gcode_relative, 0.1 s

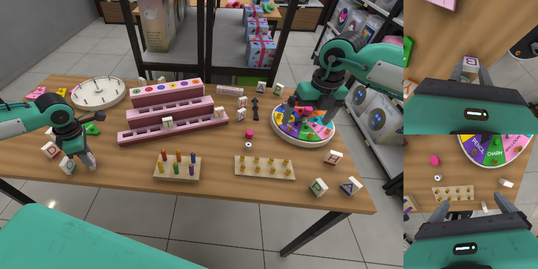R 627 -138 985, 0 -1 -100, 32 -95 0, 110. L 379 505 849, -1 0 -100, -75 -66 1, 37. Base. Camera 130 26 1390, 64 21 -74, 31 -95 0

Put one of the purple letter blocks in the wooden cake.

T2 G91 G1 X0.8 Y-0.6 Z9.9 A0.0 B-0.2 C1.7 S27.8
